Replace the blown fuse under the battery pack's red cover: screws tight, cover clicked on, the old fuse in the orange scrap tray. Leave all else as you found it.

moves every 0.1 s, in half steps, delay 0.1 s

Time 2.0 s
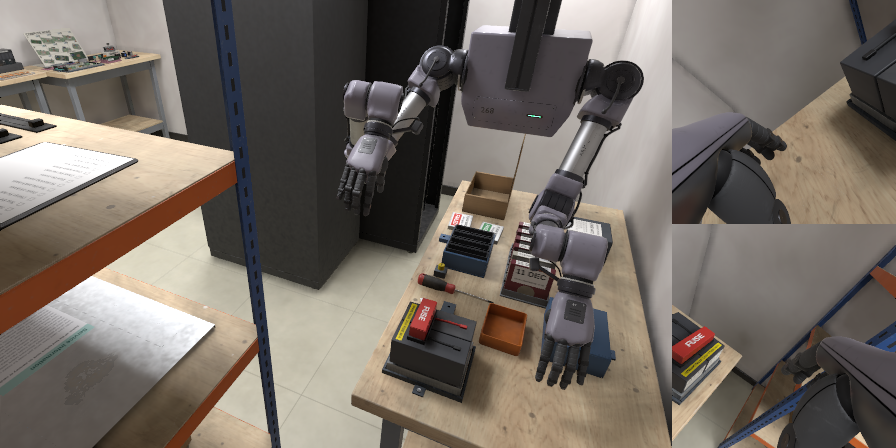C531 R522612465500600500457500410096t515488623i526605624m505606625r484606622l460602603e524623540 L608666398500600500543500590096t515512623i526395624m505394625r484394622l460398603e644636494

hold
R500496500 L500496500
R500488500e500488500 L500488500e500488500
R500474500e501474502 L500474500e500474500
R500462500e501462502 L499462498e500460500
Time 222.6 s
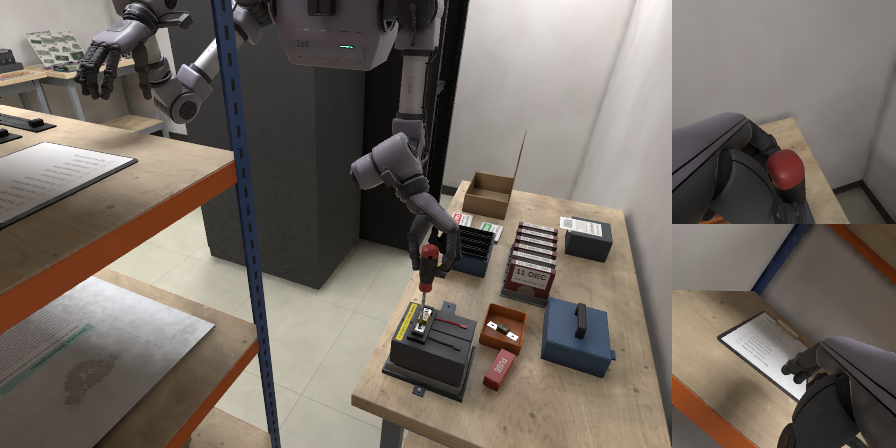C531 R399551459489597477467475409096t515488623i526605624m505606625r484606622l460602603e395577535 L545619410479589460412500547025t517474624i522434625m505435624r488457556l472459551e548604515

L508506498500620500500t502463485m500515494
L505504496503620501500
L501506497503610501500
L503506497503606501500
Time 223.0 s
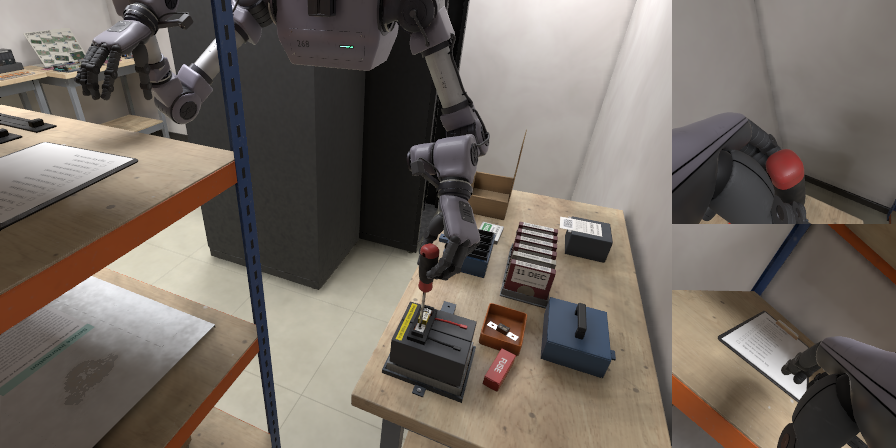C531 R399551459489597477467475409096t515488623i526605624m505606625r484606622l460602603e395577535 L545619410456589489475500597025t516474624i522434625m505435624r488457556l472459551e587596515

L503508497503604501500
L504508492502602499500
L500508494500602500500
L496506495501610502500
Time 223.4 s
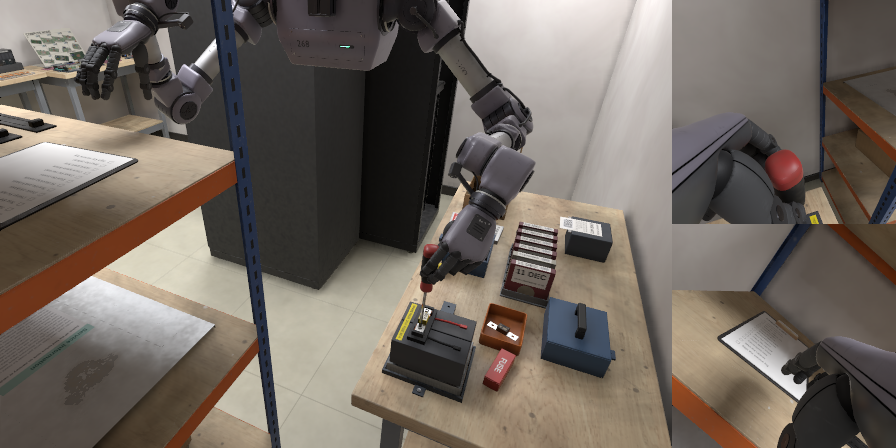C531 R399551459489597477467474409096t515488623i526605624m505606625r484606622l460602603e395577535 L546619409461590521546499589025t516474624i522434625m505435624r488457556l472459551e605580500

L493506498503616501500
L491506499503620501500
L490506501501598502500
L491504505502554499500
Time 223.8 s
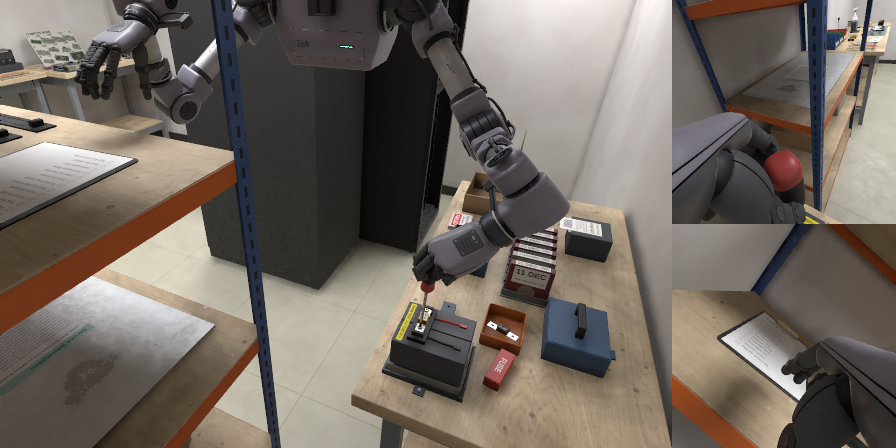C531 R399551459488597477467474409096t515488623i526605624m505606625r484606622l460602603e395577535 L546619409487589543595500530025t516474624i522434625m505435625r488457556l472459551e584578476

L497504505501520497500
hold
hold
hold
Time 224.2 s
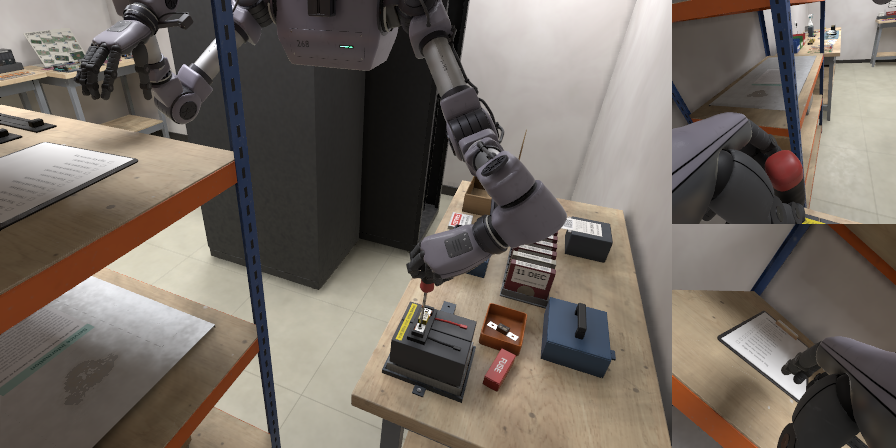C531 R399551459489597477467474409096t515488623i526605624m505606625r484606622l460602603e395577535 L545619409494589545599499515025t515474624i522434625m505435625r488457556l472459551e574576469

L503496503500470500500
L506488504500436500500
L511486509500404500500
L509488508500390500500
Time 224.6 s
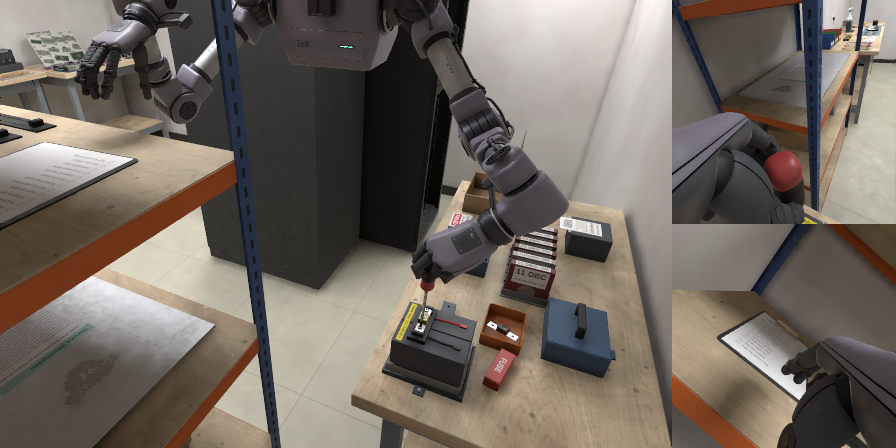C531 R399551459489597477467475409096t515488623i526605624m505606625r484606622l460602603e395577535 L546618409482589541590498543025t515474624i522434625m505435625r488457556l472459551e583578475

L504492511499386503500
L499494511499394503500
L495494512497398503500
L495494510497402503500
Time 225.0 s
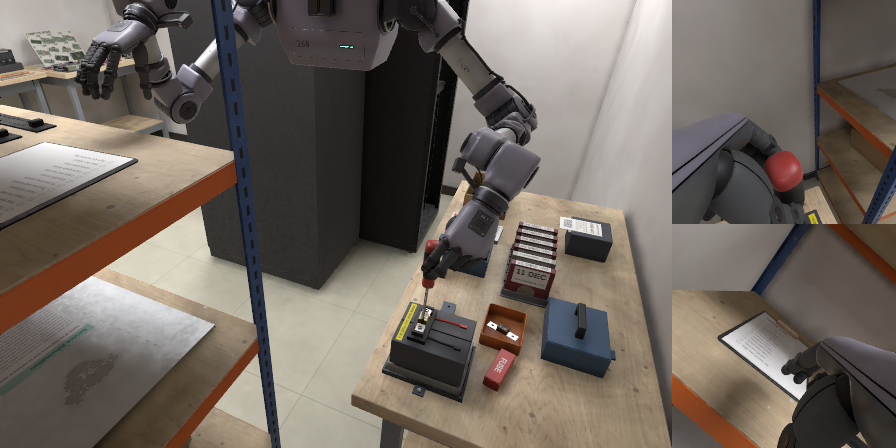C531 R399551459489597477467475409096t515488623i526605624m505606625r484606622l460602603e395577535 L546616410459590517534498594025t514474624i522434625m505435625r488457556l472459551e606577498

L495494510497400503500
L494496508498390501500
L494496506498386501500
L492496507498380501500
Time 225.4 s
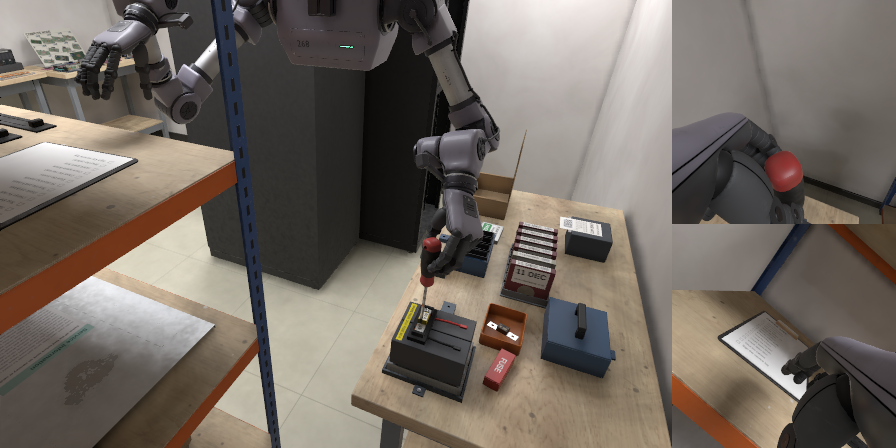C531 R399551459489597477467475409096t515488623i526605624m505606625r484606622l460602603e395577535 L546616411458589483461499592025t514474624i522434625m505434625r488457556l472459551e593593514

L491496505499376498500
L489496506501376497500
L486496502501376497500
L487496500499378498500
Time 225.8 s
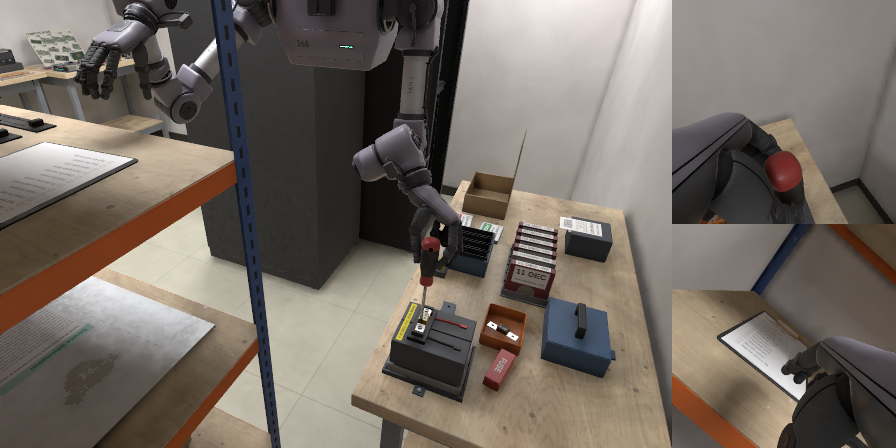C531 R399551459488597477467474409096t515488623i526605624m505606625r484606622l460602603e395577535 L545615411485589457405499531025t514474624i522434625m505434625r488457556l472459551e549604514

L489494497499388498500
L493492498499428498500
hold
Lt506463485i499519493m500517493
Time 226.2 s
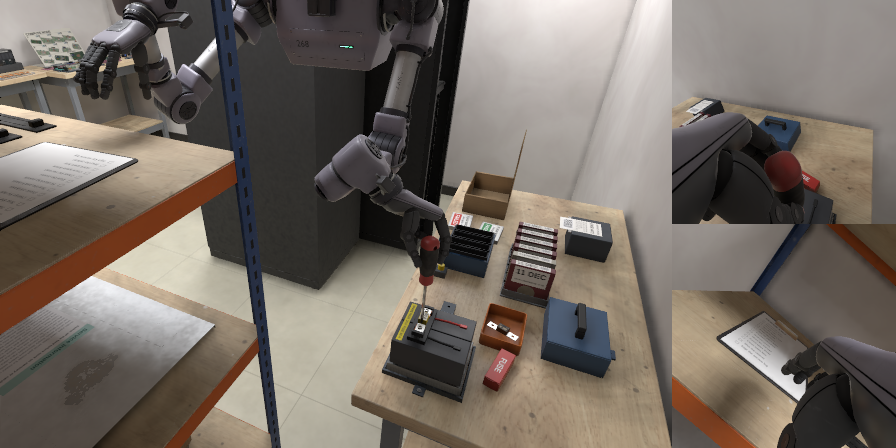C531 R399551459489597477467474409096t515488623i526605624m505606625r484606622l460602603e395577535 L544614410514589456405499469025t514474624i522434625m505434625r488457556l472459551e531598499

hold
hold
hold
hold
L499508503
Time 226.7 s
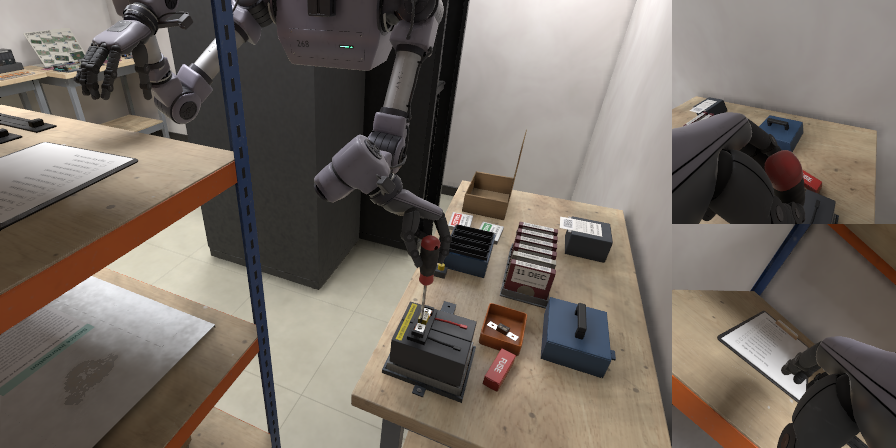C531 R399551459489597477467474409096t515488623i526605624m505606625r484606622l460602603e395577535 L544614411514589456405500469025t515474624i522434625m505435625r488457556l472459551e531597498

L499516504
L499518504500502500500
L501514502
L500514500
